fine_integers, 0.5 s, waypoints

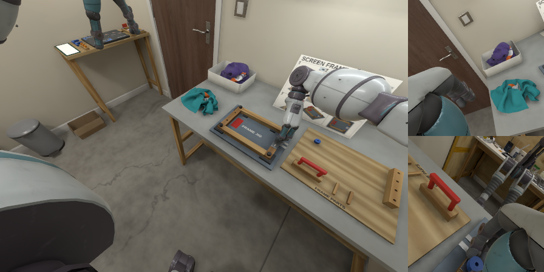R 758 -102 66, 0 1 -100, -100 -4 0, 18, tips 21 38 153, 34 77 155, 9 77 155. L 541 518 445, 0 0 -100, -100 0 0, 119, tips 21 13 152, 30 -130 154, 6 -130 154. Base. Camera 197 35 601, 55 29 -78, 46 -89 0
75802,-10176,6559,-22627,21735,66,1844,2117,3818,15323,3438,7681,15510,922,7722,15453,54067,51757,44501,22220,-22206,29,11900,2136,1350,15194,2991,-12958,15360,574,-13009,15449,0,0,0

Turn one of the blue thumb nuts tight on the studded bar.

75594,-10461,6576,-6880,30596,45,115,2307,5099,14919,3293,6949,15263,822,7151,15135,54071,51667,44635,22218,-22214,5,11900,2136,1350,15194,2991,-12958,15360,574,-13009,15449,19,-42,-3
